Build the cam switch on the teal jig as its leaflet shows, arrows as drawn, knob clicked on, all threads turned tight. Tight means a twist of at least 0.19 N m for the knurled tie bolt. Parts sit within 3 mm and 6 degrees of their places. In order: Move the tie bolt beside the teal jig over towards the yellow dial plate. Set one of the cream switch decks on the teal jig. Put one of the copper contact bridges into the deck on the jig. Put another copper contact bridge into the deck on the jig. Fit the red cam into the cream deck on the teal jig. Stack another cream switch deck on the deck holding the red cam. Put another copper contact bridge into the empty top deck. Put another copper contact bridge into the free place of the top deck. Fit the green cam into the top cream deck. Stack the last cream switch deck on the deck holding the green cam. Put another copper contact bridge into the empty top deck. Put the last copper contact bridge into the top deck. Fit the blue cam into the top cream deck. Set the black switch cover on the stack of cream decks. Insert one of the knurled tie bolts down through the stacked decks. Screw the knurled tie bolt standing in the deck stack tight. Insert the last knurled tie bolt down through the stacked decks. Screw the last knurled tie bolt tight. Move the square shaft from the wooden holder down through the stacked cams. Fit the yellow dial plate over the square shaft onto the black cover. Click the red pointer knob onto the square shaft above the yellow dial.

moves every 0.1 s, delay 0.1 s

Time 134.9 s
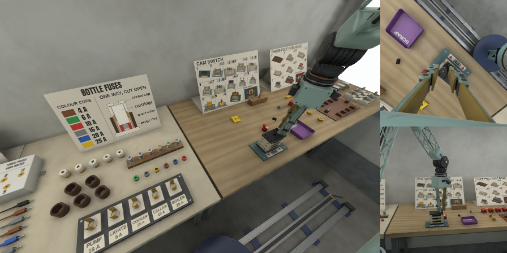C547 R611619359500600500456500410032e578452281

R500500500500459500500
R500500500500459500500
R500500500500459500500
R500500500500459500500
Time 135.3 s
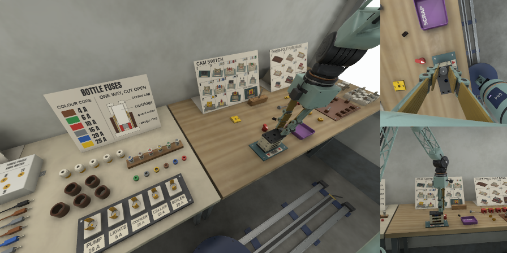C547 R611619359500600500515500401032e578452281

R500500500500459500500
R500500500500459500500
R500500500500459500500
R500500500500459500500
